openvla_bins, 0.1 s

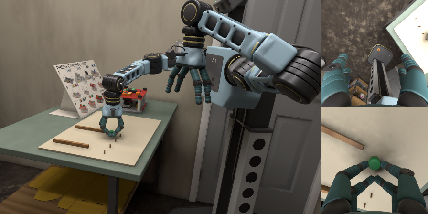R -211 112 995, -9 95 29, 96 1 27, 21, tips 19 -19 130, 19 19 131, -19 6 127, -19 -7 127. L 79 -40 682, -9 95 28, -60 -28 75, 112, tips 19 66 131, 19 -66 131, -19 -66 131, -19 66 131. Base. Camera 1237, 9 -96 -28

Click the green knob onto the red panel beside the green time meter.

128 123 127 128 128 128 14 128 128 128 128 128 128 128 128 128 128 128 128 128 128 128 128 128 128 255 128 128 128 128 128 128 128 128 128 128 128 128 128 128 128
